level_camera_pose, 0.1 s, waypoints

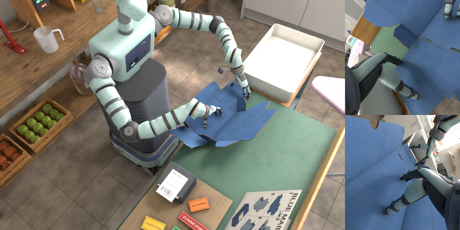R 121 1159 779, 17 98 -13, 70 -3 71, 81, tips 13 -10 103, 21 79 106, 4 90 105. L 271 1157 949, -7 99 8, -65 -11 75, 81, tips 13 11 103, 18 -89 104, 4 -94 104. Base. Camera 1175, -5 82 57, 100 6 0
R530790445517598487570497571081t500500500i500500500m500500500 L568789487493599508435489575081t500500500i500500500m500500500 B500500500

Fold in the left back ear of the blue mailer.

R531793445515598485570500572080t500501500i502496501m501501500 L568790487492599509435488575075i500501500m499509502
